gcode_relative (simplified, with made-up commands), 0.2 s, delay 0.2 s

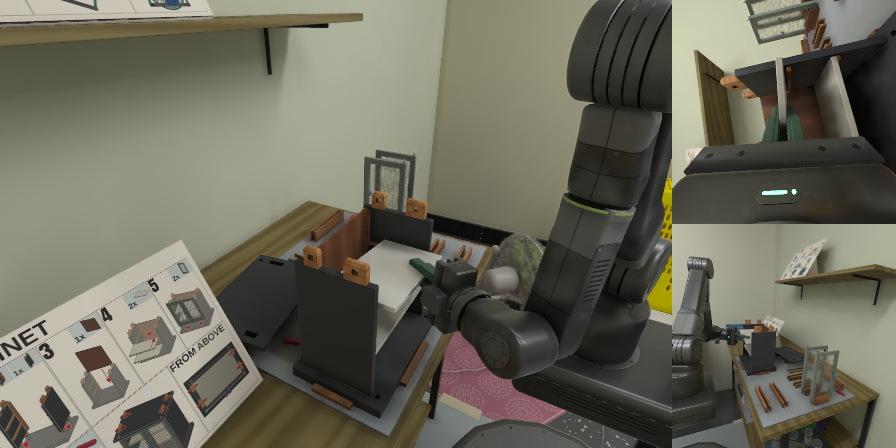R 364 173 200, 82 -57 -8, 0 14 -99, 8. Base. Camera 179 752 614, 46 -75 -48, -86 -51 -2

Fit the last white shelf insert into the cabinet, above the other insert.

G91 G1 X4.9 Y-0.3 Z-6.2 A-1.9 B0.2 C-0.3 S0.3
